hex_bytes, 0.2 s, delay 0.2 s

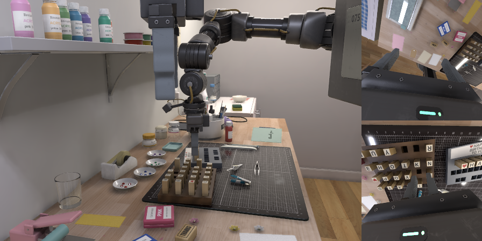R 38 290 884, 0 100 0, 3 0 100, 24. L -17 35 377, 0 100 0, 2 0 100, 110. Base. Camera 1106, 0 22 98, 100 2 0

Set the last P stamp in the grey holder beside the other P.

8D96778047ED808321C82800800800800800800000800800800
